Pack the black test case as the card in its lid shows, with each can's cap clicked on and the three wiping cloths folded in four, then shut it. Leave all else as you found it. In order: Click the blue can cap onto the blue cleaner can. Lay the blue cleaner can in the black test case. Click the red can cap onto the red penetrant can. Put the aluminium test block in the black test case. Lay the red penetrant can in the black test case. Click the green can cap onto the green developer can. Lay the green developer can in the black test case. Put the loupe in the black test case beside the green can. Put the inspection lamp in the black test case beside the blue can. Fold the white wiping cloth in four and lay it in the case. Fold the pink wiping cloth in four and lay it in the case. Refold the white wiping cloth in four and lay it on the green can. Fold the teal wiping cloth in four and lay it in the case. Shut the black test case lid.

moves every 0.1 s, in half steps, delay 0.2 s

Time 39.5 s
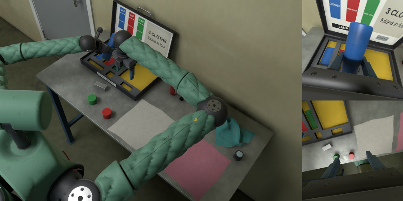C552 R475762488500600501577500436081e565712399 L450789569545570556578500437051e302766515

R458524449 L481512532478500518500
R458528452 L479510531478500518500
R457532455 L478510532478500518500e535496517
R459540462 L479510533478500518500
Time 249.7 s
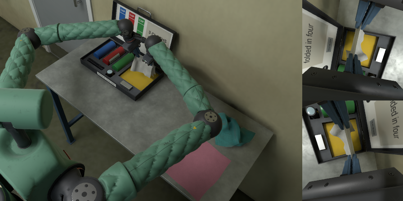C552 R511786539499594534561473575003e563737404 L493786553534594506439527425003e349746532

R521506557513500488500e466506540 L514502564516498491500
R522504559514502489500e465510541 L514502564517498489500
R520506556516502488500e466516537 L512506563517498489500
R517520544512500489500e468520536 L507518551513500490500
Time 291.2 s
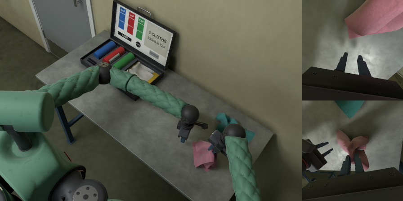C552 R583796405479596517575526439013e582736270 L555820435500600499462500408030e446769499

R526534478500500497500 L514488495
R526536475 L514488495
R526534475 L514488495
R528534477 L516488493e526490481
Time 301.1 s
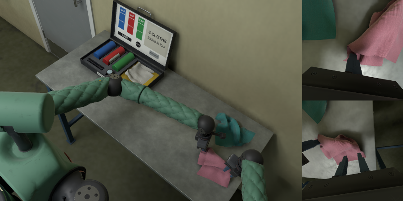C552 R601814387485598516577522441030e576738257 L582829424515599493459500409000e459774484

R456508509500494486500
R456506509500496486500
R456506509502496484500
R456508509503496486500
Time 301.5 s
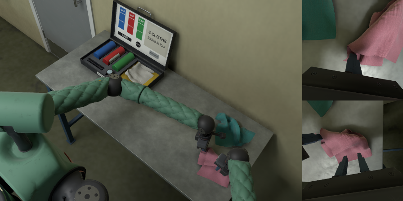C552 R593815389495598517581513444030e576739257 L582829424516599493459500409000e459774484

R456508509502496487500
R457506510502496487500
R462504509502496487500
R466504507500496489500
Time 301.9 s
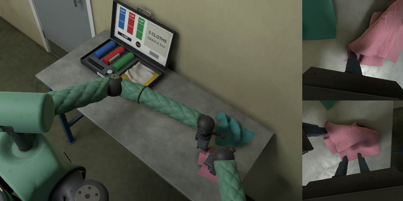C552 R584818391505598518584506446030e576740257 L582829424516599493459500409000e459775484

R473502506500496492500
R481502504500498494500
R490500501
hold
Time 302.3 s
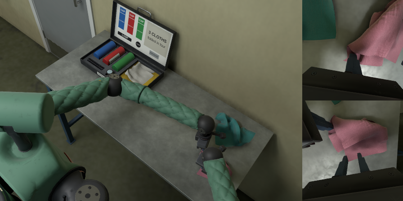C552 R579819392511598519586500448030e576740258 L582829424516599493459500409000e459775484

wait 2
L497496500
L497490500
L496484498
L496482498
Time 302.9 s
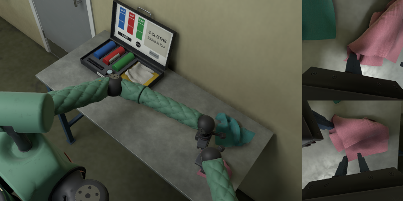C552 R579819392511598519585500448030e577740258 L582828424515599493459500409000e459774484

hold
L497492500
R497496500
hold
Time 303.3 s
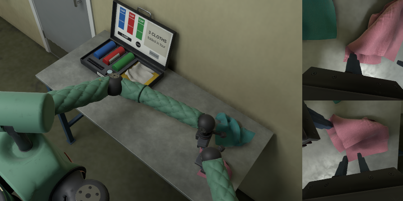C552 R579819392511598519585500448030e577740258 L582826424515599493459500409000e459773484

R497496500500498500516 L497496500500500500540
R499500499 L496494498500500500540
R501502499500498497500 L496488496500500497540
R504506499500496497500 L495482494500500497540
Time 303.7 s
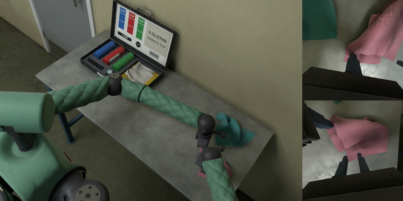C552 R579819392511598519586500449042e576740258 L582826424515599493459500409004e459773484

R506506497500494500500 L493476493500500500520
R506506497500494500500 L495478491
R504504499501496499500 L496484493
hold
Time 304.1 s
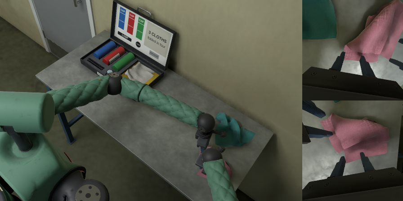C552 R580821392511598519588500452046e576741258 L581822422516598493459500409046e460772485

R497496500500498500500 L496494498
R497496500
L497496500
hold
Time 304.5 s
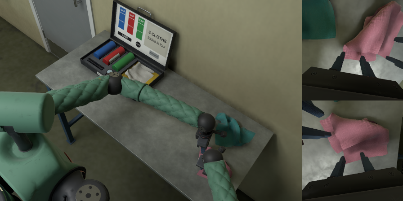C552 R581821392511597520588500453046e576741258 L581822422516598493459500409046e460772485

R497500500 L497502500
R497506500 L496506498
R497514500e507500513 L496514498
R497520500 L496518498
R497520500500502500500 L496520498
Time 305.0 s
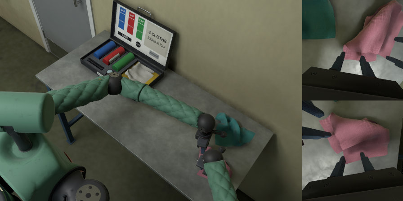C552 R581823392511597520588500453046e576741258 L581823422516598493459500409046e459773484

R496520498 L497520497
R497514500 L497516497
R499510499 L497510497
R499504499 L497504500500498497500
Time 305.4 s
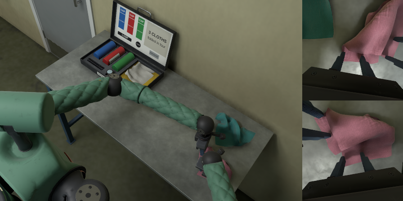C552 R581828392511597520588500452046e577741259 L581828421516599493459500409046e459775484

hold
R497502500 L497500500500500500500
hold
R497502500500500500497 L499500501500500500497
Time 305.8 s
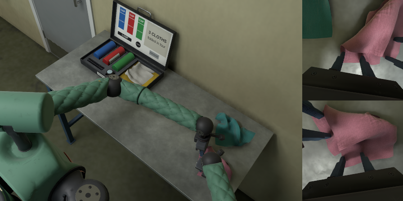C552 R581828392511597520588500453046e577741259 L581829421517598493459500409046e459776484

R497502500500500500496
R497502500500500500508
R497502500499500501497 L497500500
L497500500500500500497
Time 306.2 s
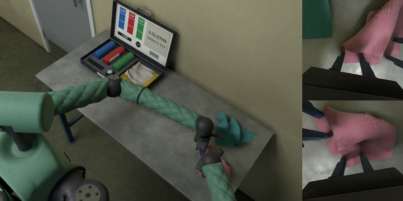C552 R581828392512597520588499452042e577741259 L581829421516598493459500409043e459776484

R497502500501500501500
L497500500500500500497
R496502498500500500497
L497500500500500500497
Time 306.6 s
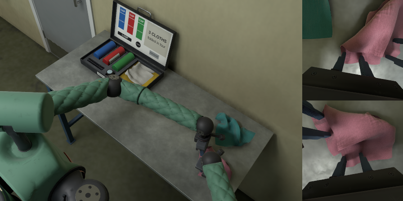C552 R581828392511597520588500452039e577741259 L581829421516598492459500409037e459776483

R497502500500500500497
L497500500501500499497
R497502500501500501497
L497500500500500500497
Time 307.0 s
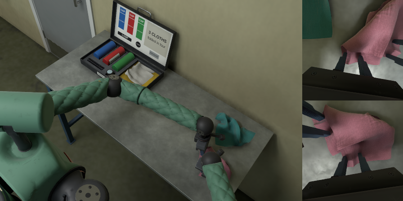C552 R581828392512597519588499452033e577741259 L581829421516598493459500409031e459776484

R496502498500500500497
L497500500500500500497
R497502500499500501497
L497500500500500500497
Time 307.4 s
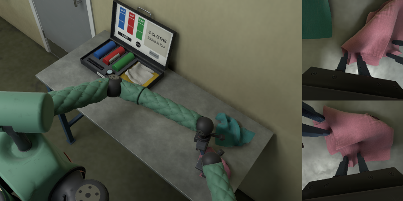C552 R581828392512597520588499452027e577741259 L581829421516598493459500409025e459776483

R497502500501500501497
L497500500500500500497
R496502498500500500497
L497500500500500500497
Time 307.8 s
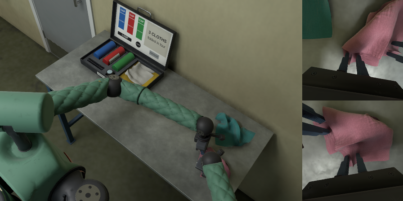C552 R581828392511597520588500452022e577741259 L581829421516598493459500409019e459776483

R496502501500500500497
L497500500500500500497
R497502500500498500497
L497500500501500499497
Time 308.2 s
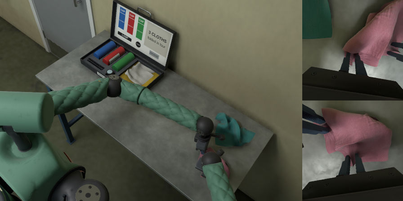C552 R581828392511597520588499452016e577742259 L581829421516598492459500409014e459776483

R497502500501500501497
L497500500500500500497
R497502500499500501497
L497500500500500500497
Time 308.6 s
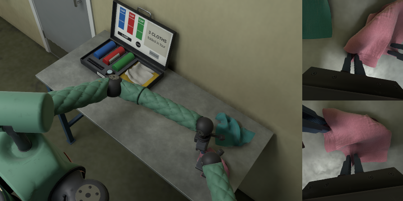C552 R581828392511597520588500453010e577741259 L581829421517598493459500409006e459776483

R497502500500500500500
hold
hold
R497490500500500500497 L497490500
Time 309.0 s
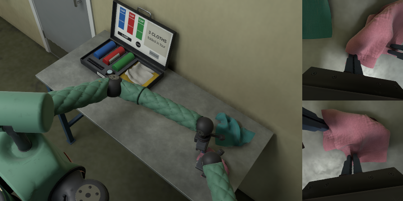C552 R581828392511597520588500453006e577742259 L581829421517598493459500409002e459776483

R497474500 L497474500e510486496
R497452500 L497454500
R497434500 L496438501
R500424500500496500500 L493424504
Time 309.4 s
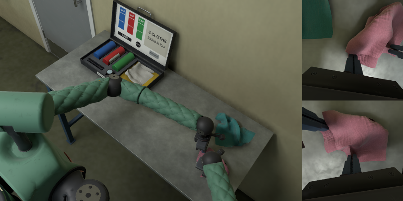C552 R581825392511597520588500453003e576741258 L581826421516598493459500409002e459773484

R501422501500490500507 L490416507500504500500
R503428503500480500500 L488414508500510500500
R504438504500470500507 L488418508500516500500e508456506
R507440504499466501500 L487418510500518500500
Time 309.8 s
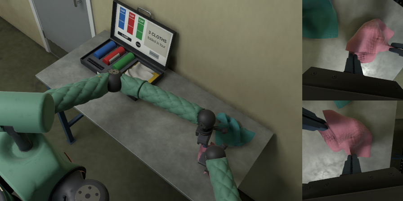C552 R582810392510597520590500457004e575738256 L580810422516598493457500410002e459766487

R508436503499466501500e505488509 L484418512501518501500
R507434504500466500500e508486509 L483416514500518503500
R507434504500466500500 L481418515499516501500
R505436506500466500500 L475422520500516500500
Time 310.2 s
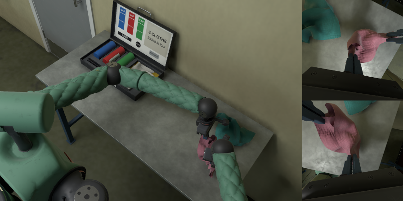C552 R584797393504598521598501481004e575736255 L577793425515598491446501416002e459755491

R504432510499464501500 L472422529500516500500
R500438514497464500500 L468430536500512500500
R498438521499466499500 L463434540500508500500
R492434532499468499500 L459440547500506500500
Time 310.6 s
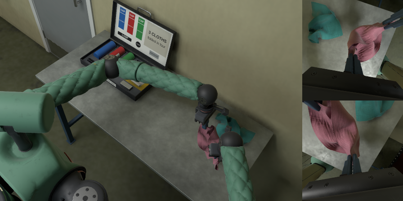C552 R585784395497598521600501506004e576734258 L573777430513599489437500422002e455749495

R486430543499470499500 L455444548500506500500e469476529
R480432555499472499500 L455448551500506500500
R476436562499474499500e530478576 L455448551500506500500
R473440564499474499500 L455448551500506500500
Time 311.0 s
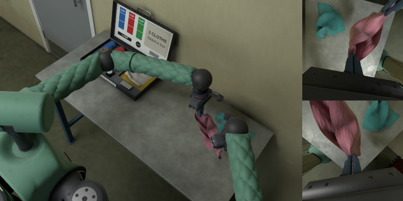C552 R584771402494598519596501529004e581731268 L565766440513598489433500425002e447743503

R474442563499476499500 L455448551
R473440564500476500500 L455446551500504500500
R473442564500476500500 L455450551500506500500
R473444564500474497500 L455454554500506500500
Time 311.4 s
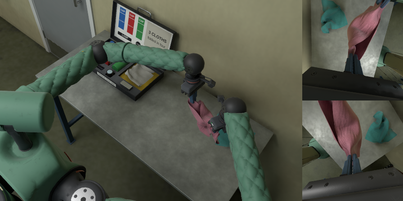C552 R579759416491598516589501546004e587726284 L556755451513598488431500428002e439739510

R474446566500474497500 L454456557501506501500
R472452570499476499500e513476592 L454462557e450444528
R471458574499476499500 L454468562500500500500e445444530
R471468577499480499500 L453474567500494500500
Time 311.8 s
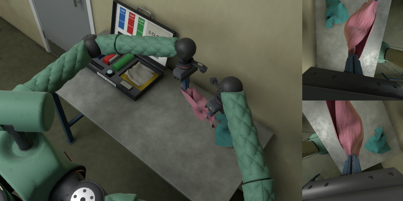C552 R574748430489598514579500562004e590721302 L547746463512599488428500431002e428732516

R471480580499486499500 L454486568500490503500
R474488583500488500500 L457490571501490501500
R474492583501490499500 L458496572501490501500
R475496576500490497500e495492590 L460496565501490501500
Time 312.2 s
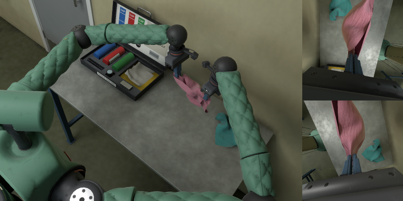C552 R569743447488599511570501572004e591718321 L538742477512599489431500427002e416729522

R477496566500492497500 L464496556501492501500
R483494546501494499500 L473496539500494500500e480502508
R488496531500494500500 L481496526500496500500
R492496515 L490496512
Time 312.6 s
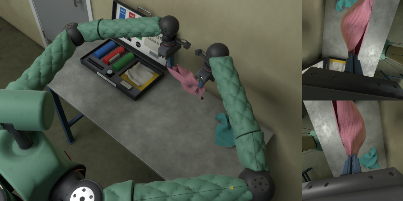C552 R564742462488599510565500576004e590715335 L531742490512599490436500423002e408729525

hold
hold
hold
R494496500
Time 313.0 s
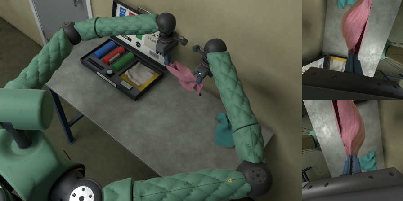C552 R564742465488599510563500577004e590715337 L529742493512599490437500422002e406729526

hold
R494496500
R494496500
hold
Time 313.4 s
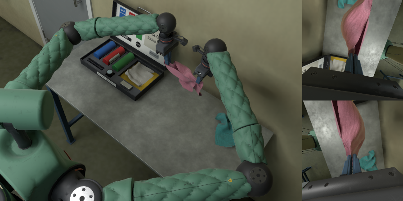C552 R563742465488599510563500577004e590715338 L529742493512599490437500422002e406729526

R496496498
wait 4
R499484499501500499540 L494494500
R499474496501500499540 L493492498
R503470489504500504540 L492488494501500501500e506490497
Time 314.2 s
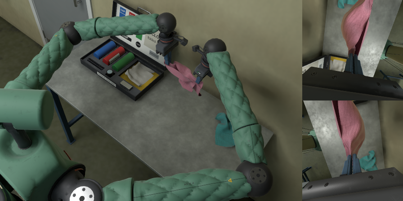C552 R563742465488599510563500577004e589714337 L529742493512599490437500423002e406729526

R506480483507500510531 L489486491503500503500e503474497
R512500475514500517500 L489482491e503470497
R511520468519500523500 L488480490503500503500e503476497
R512534466522500526500 L486480491e503480497
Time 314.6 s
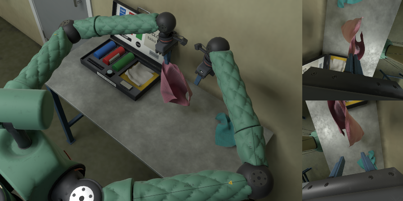C552 R565738463483598514563500577050e590717331 L528740492510599491437500423002e405723526

R511536468522500526500 L486482491503500503500e503488497
R508536471522500526500 L486482494
R506534472523500528500 L486480494503500503500
R502538476523500528500 L486480494e507484496
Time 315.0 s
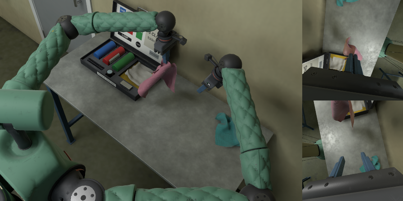C552 R568745456466589528563500577050e592728315 L526737490509599493437500422002e404719526

R496540481522500526500 L486480491503500503500e506472495
R489542488520500527500 L486480491503500503500e503468494
R483544494520500527500 L486480491503500503500e503472494
R476544501522500526500 L486482491e509482495
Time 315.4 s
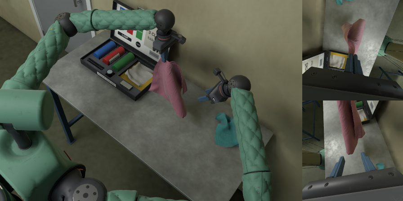C552 R568754451450575542563499577050e591738303 L524733489507600495437500422002e403713525

R472544505522500526500 L486482491501500504500e511490495
R469548508523500528500 L486482491e510482493
R470546509522500526500 L489480491503500503500e509474492
R469546508522500526500 L488480490e503468492
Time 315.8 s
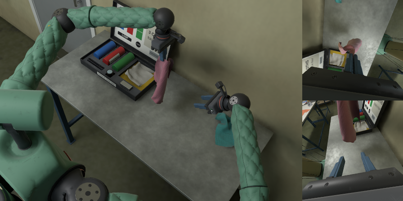C552 R564764452436557552563500577050e589748296 L522730487504600496437500422002e402708524

R469544508522500526500 L485480490503500503500e503470492
R470544506523500528500 L485480492503500503500e507480493
R469546508520500527500 L486480491503500503500e513488493
R473542506519500526500 L487484493e510486493
